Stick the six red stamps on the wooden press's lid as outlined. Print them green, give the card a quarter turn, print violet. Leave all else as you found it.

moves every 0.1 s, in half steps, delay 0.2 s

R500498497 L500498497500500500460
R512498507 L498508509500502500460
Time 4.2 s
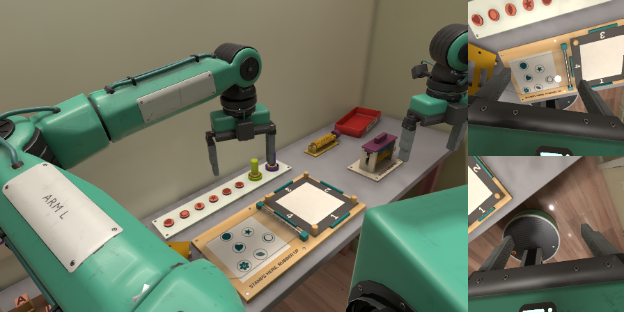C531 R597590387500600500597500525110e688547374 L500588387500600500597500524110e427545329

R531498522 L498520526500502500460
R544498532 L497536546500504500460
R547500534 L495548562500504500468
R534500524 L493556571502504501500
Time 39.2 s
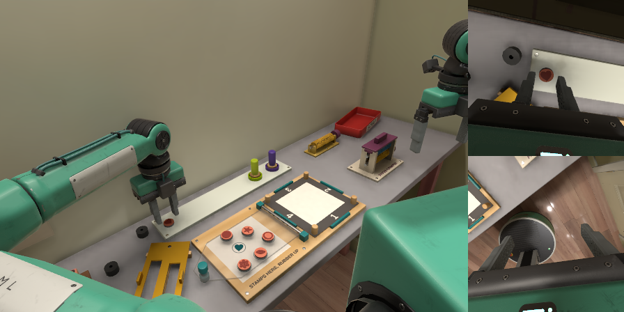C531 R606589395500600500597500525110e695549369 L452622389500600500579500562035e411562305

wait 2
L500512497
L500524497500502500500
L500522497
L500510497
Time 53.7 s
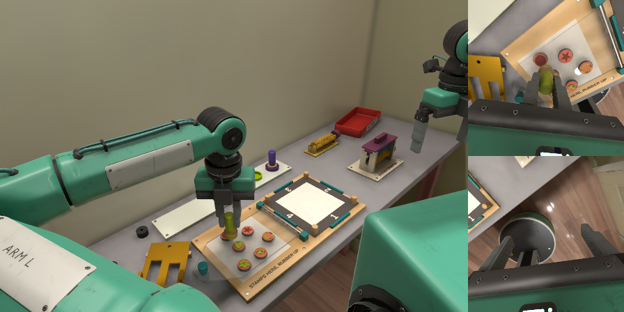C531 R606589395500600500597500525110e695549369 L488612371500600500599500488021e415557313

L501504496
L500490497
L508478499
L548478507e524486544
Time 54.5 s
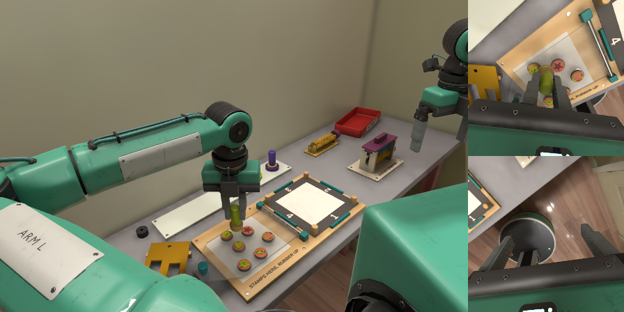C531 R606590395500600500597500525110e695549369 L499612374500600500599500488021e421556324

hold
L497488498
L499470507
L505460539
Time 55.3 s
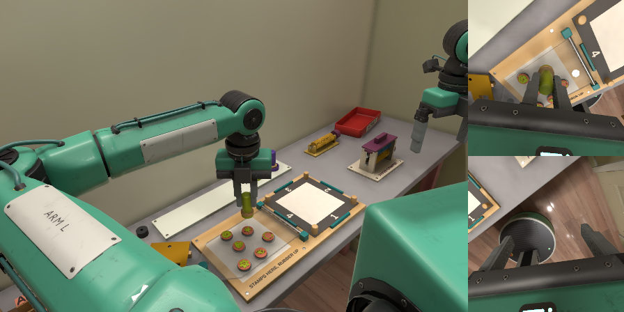C531 R606589395500600500597500525110e695548369 L501607386500600500599500488021e427554332

L515496611
L516496609
L515502608
L513512604e573508552
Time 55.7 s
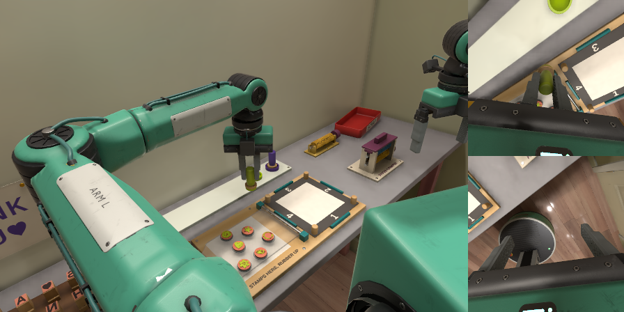C531 R606589395500600500597500525110e695549369 L505606410500600499599500488021e441554345

L512522593e575512551
L507532559e549516531
L503540525e525524517
L496528505
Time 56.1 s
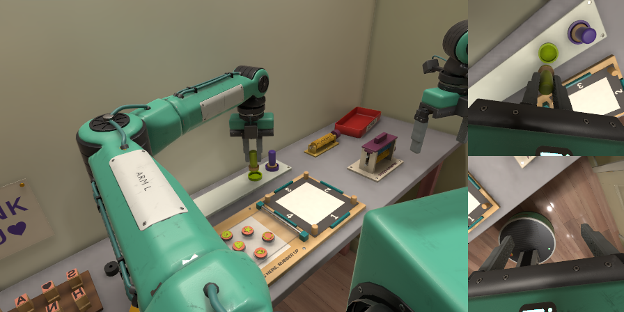C531 R607589395500600500597500525110e695549369 L508610431500600499599500488021e454556355

hold
hold
hold
L500508497
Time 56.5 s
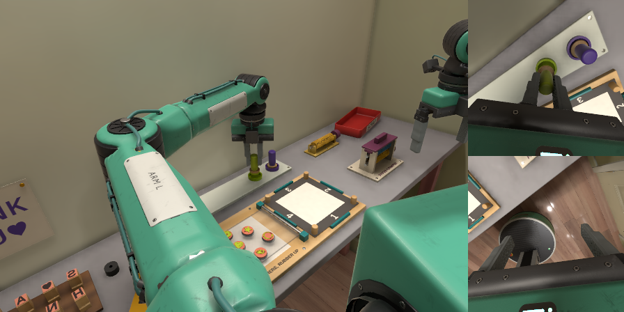C531 R606589395500600500597500525110e695549369 L508615432500600500599500488021e455558355

L500516497
L498518499
L498514499500502500513
L500508497
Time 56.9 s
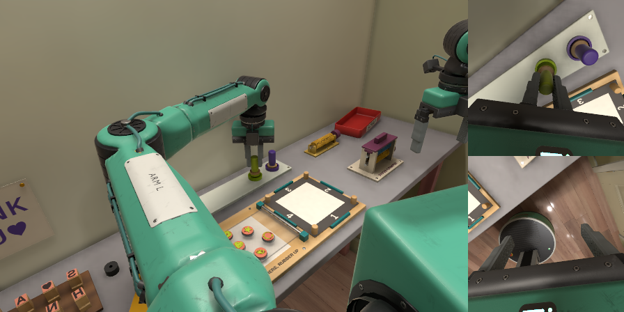C531 R607589395500600500597500525110e695549369 L508617433500600500599500488021e455560355

hold
hold
L500494497
L500480497
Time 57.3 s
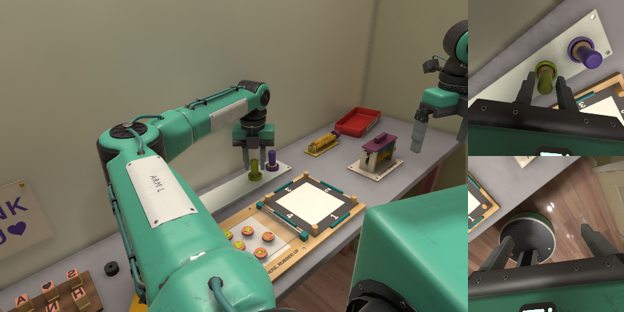C531 R607589395500600500597500525110e695549369 L508619433500600500599500487034e455560355

L498462496500500500496
L494448488500508500500
L490446474500518500500
L477462442501524498500e452478470
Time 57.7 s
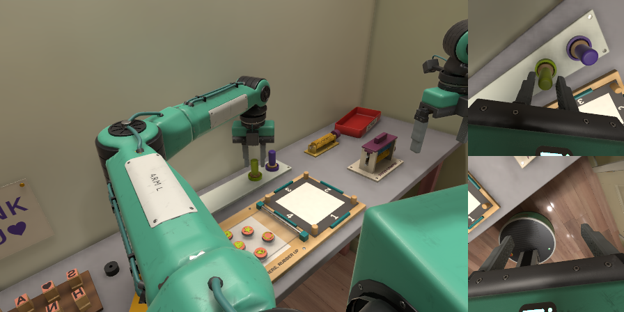C531 R607590395500600500597500525110e695549369 L508614432500600500599500486030e454557355

L465482412500524500500
L457496396500522500500
L458506394500522500500
L458510391498524499500e426508432
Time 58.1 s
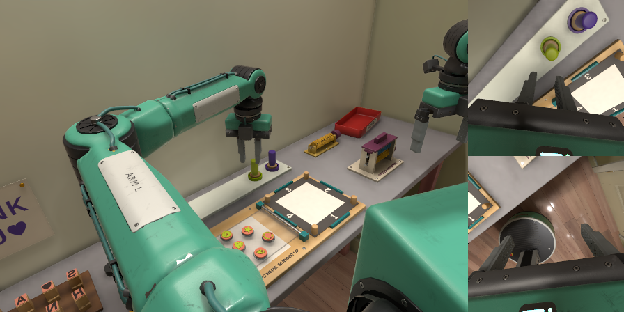C531 R606589395500600500597500525110e695549369 L503607419500600501595501470030e440554345

L460508392498524499500e433506430
L460508392498524499500e435504424
L460508392499522502500
L460506392499522502500
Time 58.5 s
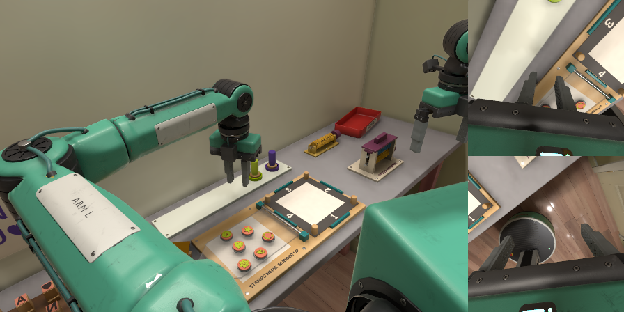C531 R606590395500600500597500525110e695549369 L494609396500600501589500454030e425556328

L461508394498524499500
L460510392498524499500
L460510395497524500500
L461512396497524500500e461506404
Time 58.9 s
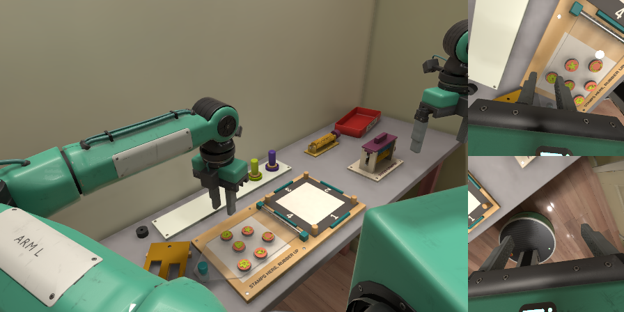C531 R606589395500600500597500525110e695549369 L486611376500600501581501441030e416557314

L465516405500522500500
L474522429500522500500
L485526458497522500500
L494518482497514500500
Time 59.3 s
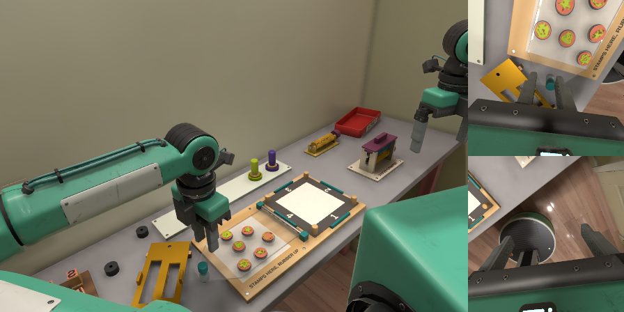C531 R606589395500600500597500525110e695549369 L478614353500600501568501427030e406560290

hold
L501500498
hold
L501502498
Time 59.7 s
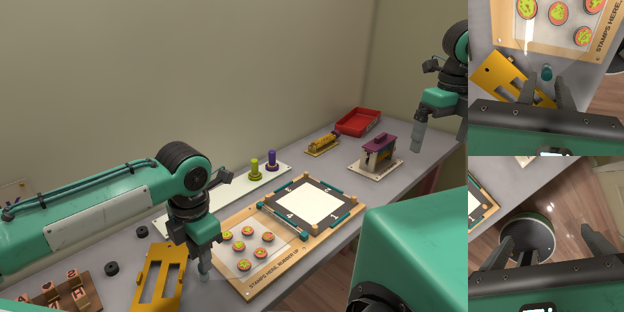C531 R606589395500600500597500525110e695549369 L476617349500600500561500421030e406561288

L506516502
L510528503
L508524503
L503514500
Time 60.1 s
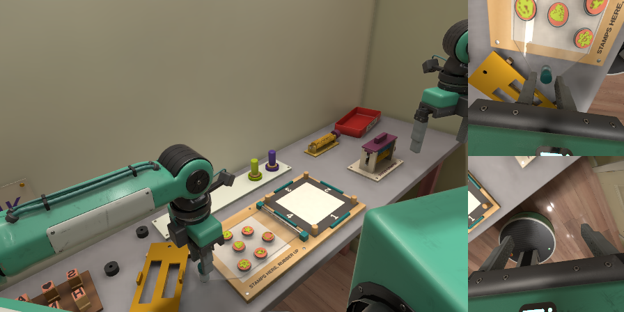C531 R606589395500600500597500525110e695549369 L477621350500600500561500421030e406562289

hold
hold
L501498498500500500489
hold
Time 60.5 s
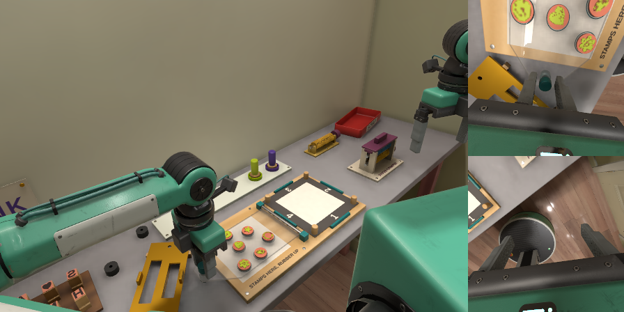C531 R606589395500600500597500525110e695549369 L478623350500600500561500421030e406563290

hold
L500498497500500500497
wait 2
L501494498500500500496
L503472500500500500508
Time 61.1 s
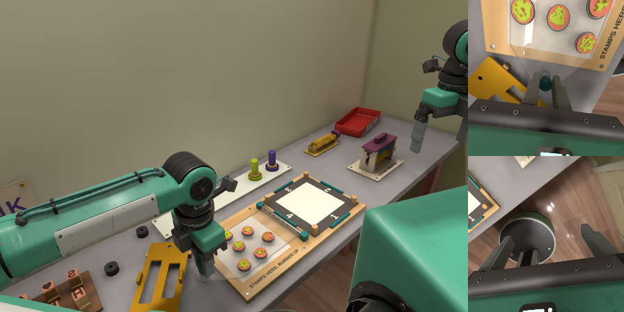C531 R606589395500600500597500525110e695549369 L478623350500600500561500421019e406563290

L506446502
L514418508
L523400516e511458534
L534396524503500500500e519452550
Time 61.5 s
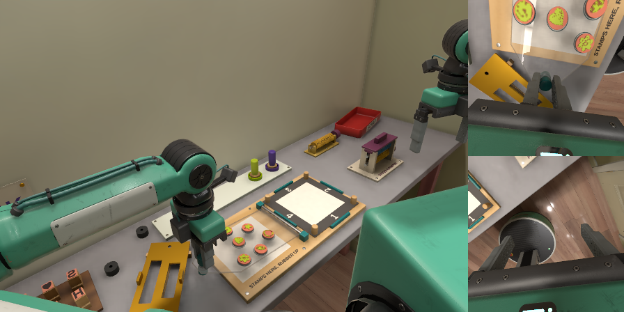C531 R606589395500600500597500525110e695549369 L479613351500600499562500421020e407559292

L544398532e525450560
L553408539
L561414545
L569422554
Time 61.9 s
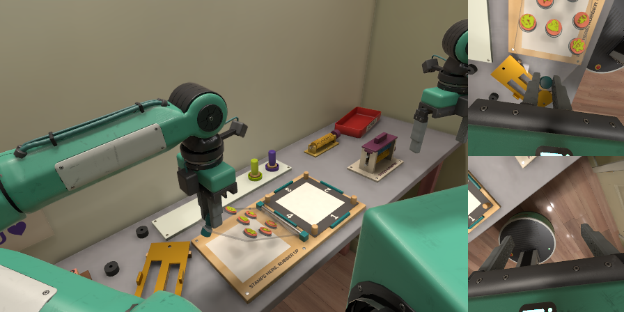C531 R606589395500600500597500525110e695549369 L486591357499600499562500421020e412549304

L576432559
L580446563e563458585
L585458566e570460582
L588470569e574470581
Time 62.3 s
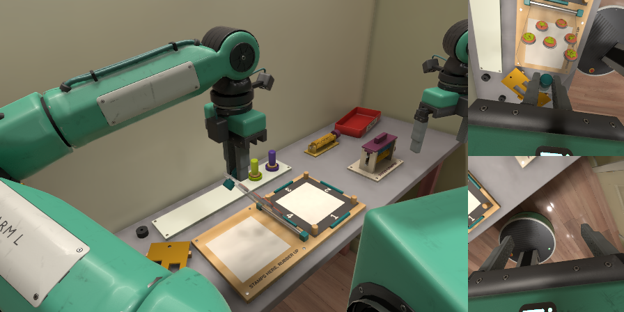C531 R606589395500600500597500525110e695549369 L501576368499600499562500421020e423539322

L588482569e577480577
L575494556e566488562
L555502540
L530506521
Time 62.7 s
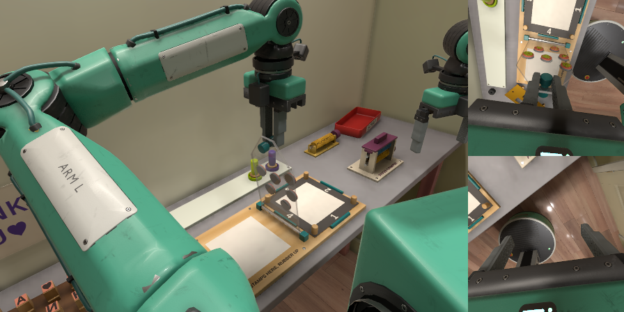C531 R607590395500600500597500525110e695549369 L519570382499600500561500421020e439533337

L509506505501500498510
L500506497501500498509
L498504499
hold
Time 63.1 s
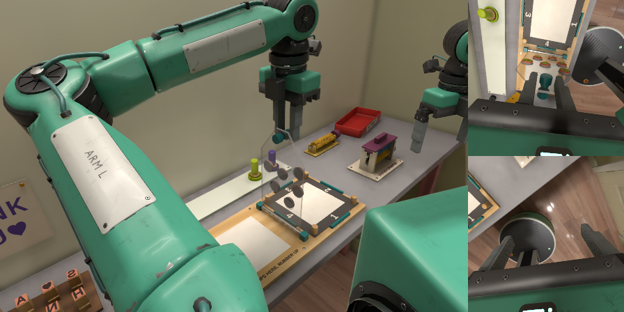C531 R607589395500600500597500525110e695549369 L523571385499600500561501421030e442533341

L498494499
L500474497
L496456495
L487454487
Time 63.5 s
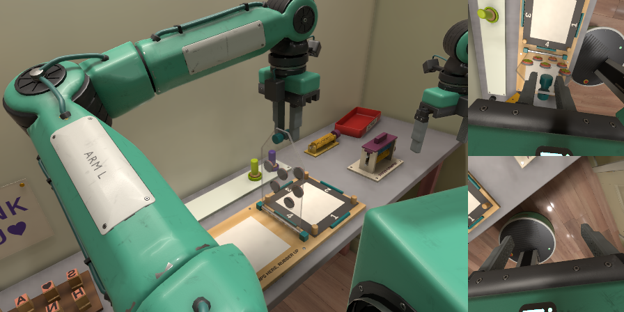C531 R607589395500600500597500525110e695549369 L523569385500600501561501421029e443532340

L476466482
L470492477
L473516476
L484516485
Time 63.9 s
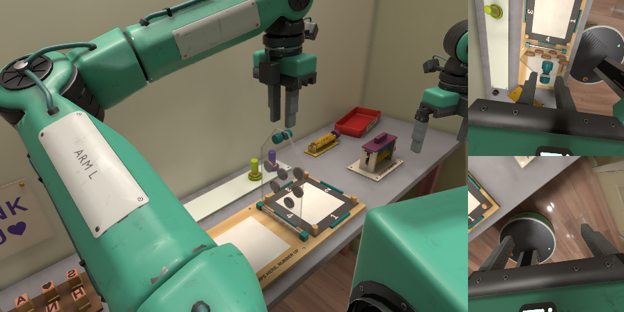C531 R607589395500600500597500525110e695549369 L519562382500600501561501421029e440530337

hold
hold
L501518498
L503536500498500499500e498516506
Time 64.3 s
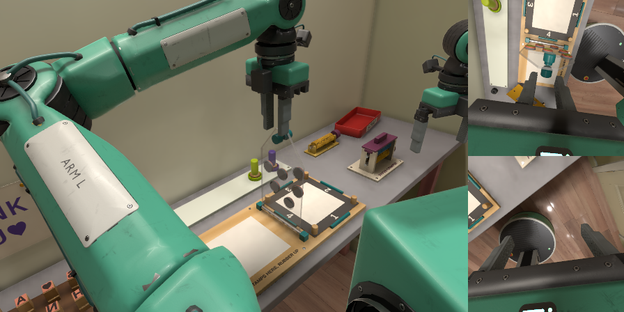C531 R607589395500600500597500525110e695549369 L517565380500600501561501421029e438531336

L500532500e499512504
L498516499500500500500
hold
hold
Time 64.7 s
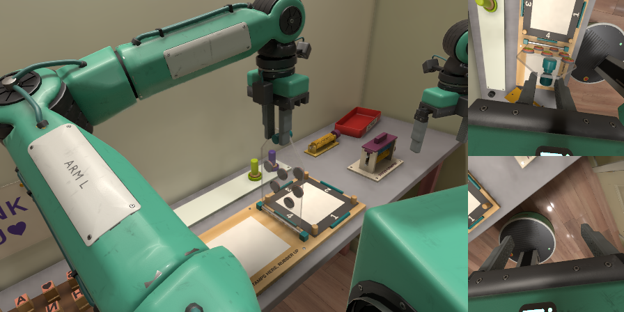C531 R606590395500600500597500525110e695549369 L517571381500600500561500421029e437533336

L500498497500500500490
hold
hold
L500498497500500500497
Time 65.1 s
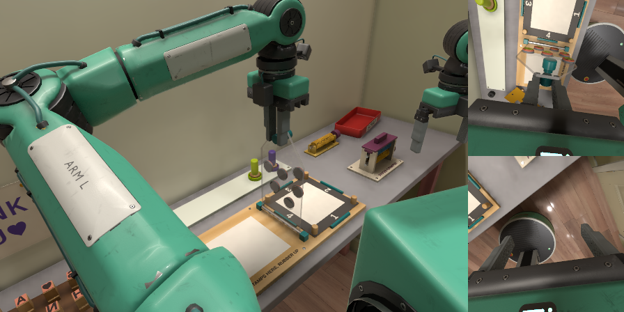C531 R606589395500600500597500525110e695549369 L517571381500600500561500421020e437533336

hold
L500498497500500500496
L503498500500500500508
L520500513
L542502530
L564508548
L577518557
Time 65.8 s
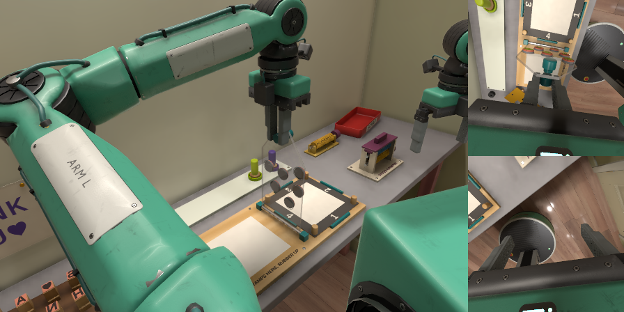C531 R606589395500600500597500525110e695549369 L520571383499600500561500421020e442533340

L582530561e578508556
L580542560e576516552
L575552556e574524548
L569562551e571530542
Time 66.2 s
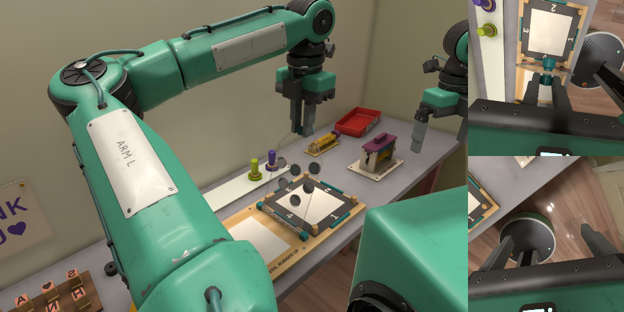C531 R607590395500600500597500525110e695549369 L536575396499600499561500421020e458534352

L563572546
L558580540
L551588535
L543592529
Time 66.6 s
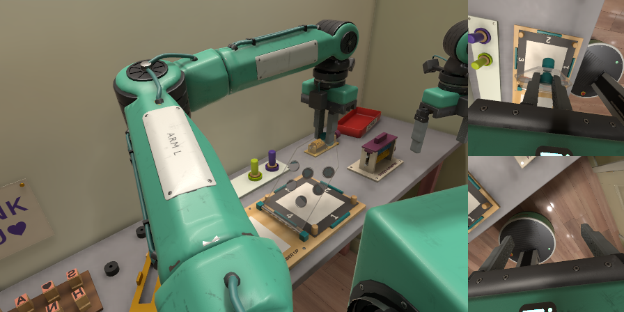C531 R607590395500600500597500525110e695549369 L551588407499600500561500421020e472541360

L534598521e542552520
L526598515
L517588508
L507568501
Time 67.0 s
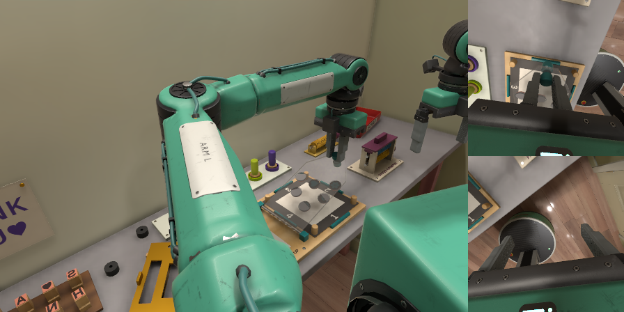C531 R607590395500600500597500525110e695549369 L560608414500600500561500421020e481552365

L502546497
L499528494
L498516493
L498512493
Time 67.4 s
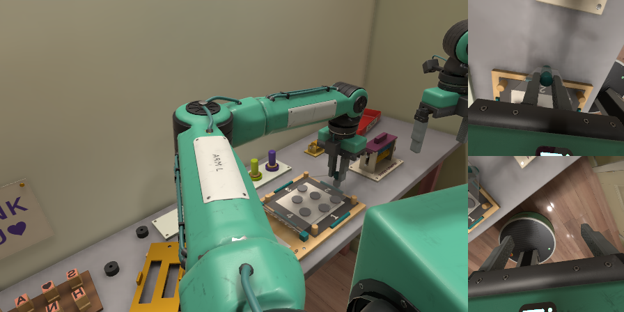C531 R607590395500600500597500525110e695549369 L562621416500600500562500421020e483558366

hold
hold
L498502493
L498488493
L495466491e498482499
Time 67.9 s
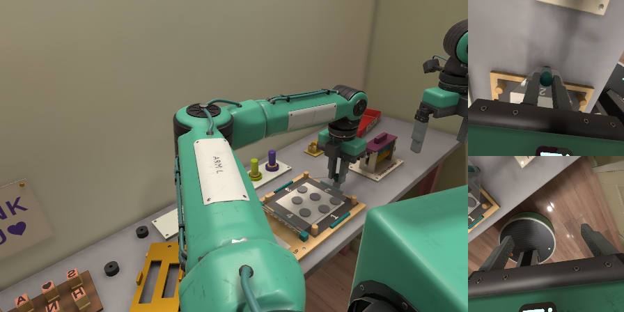C531 R607589395500600500597500525110e695549369 L562622416500600501562500421020e483558366

L491440488e497464498
L484416482
L476402476
L466400469
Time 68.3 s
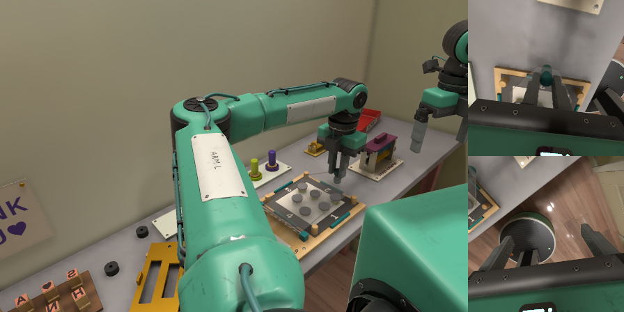C531 R607590395500600500597500525110e695549369 L561613415500600500562500421020e481552365

L458402462e460446479
L448408457
L441414452
L435426447
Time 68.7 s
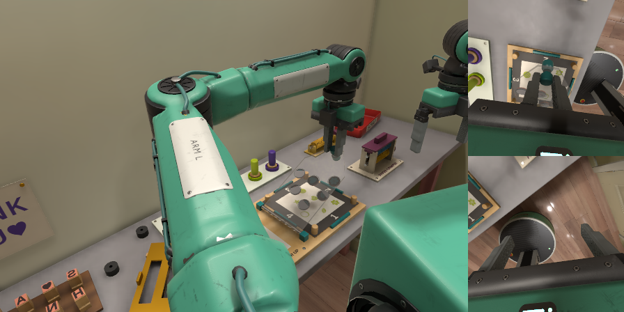C531 R606589395500600500597500525110e695549369 L553593409500600500562500421020e471541360

L430434443
L425444439e430474456
L421454436e427478451
L416464432e423488445
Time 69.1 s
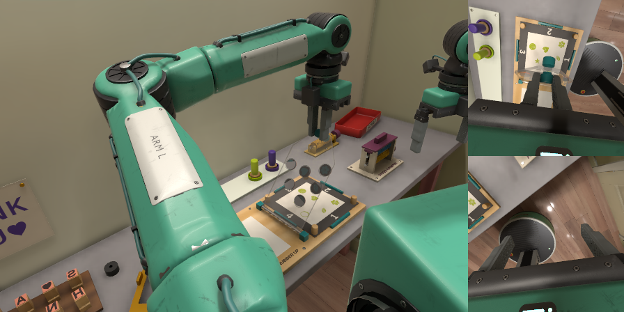C531 R607589395500600500597500525110e695549369 L541579400500600500561500421020e460536354

L418476433e423498443
L430488443
L446494455
L471498475
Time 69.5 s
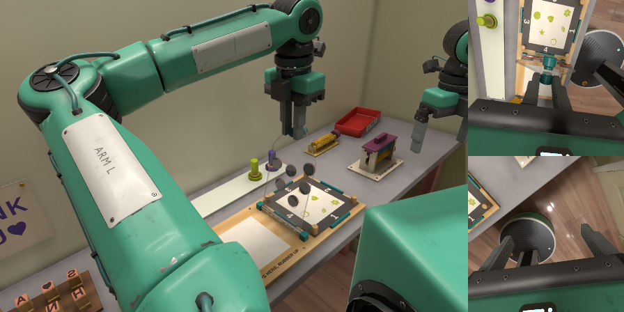C531 R606589395500600500597500525110e695549369 L522571385501600500561500421020e440533339

L492498491499500502510
L501498498499500502509
hold
hold
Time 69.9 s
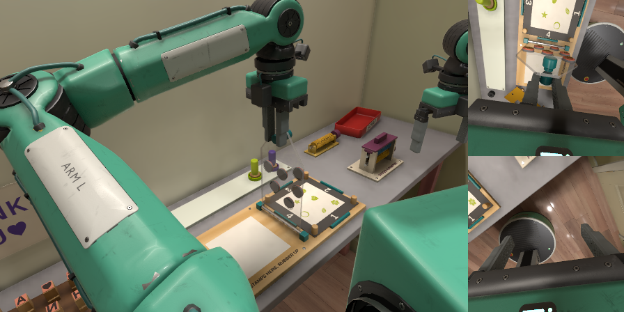C531 R606589395500600500597500525110e695549369 L517571380500600500561500421030e437534336

L498494499
L498476499
L500456500
L511452506
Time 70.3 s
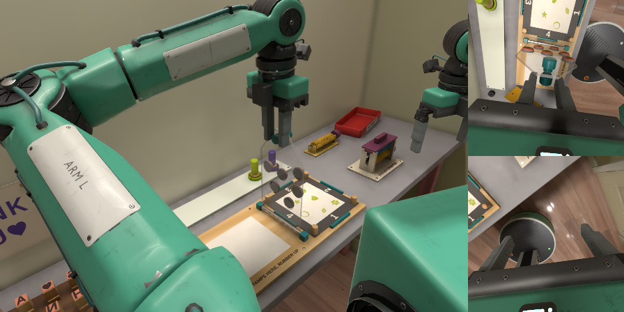C531 R606589395500600500597500525110e695549369 L517570380500600499561500421029e437533336

L522466514
L528494519
L526518518
L514518511
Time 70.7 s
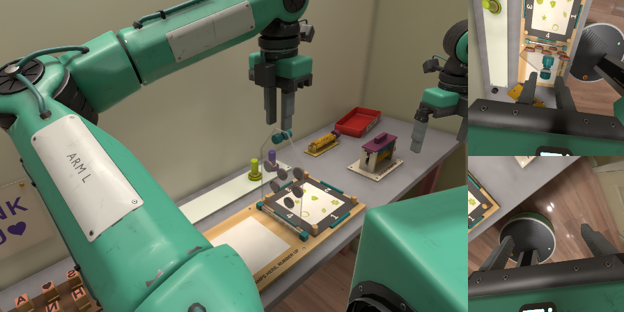C531 R607589395500600500597500525110e695549369 L520562383500600500561500421029e442529339

hold
hold
hold
hold
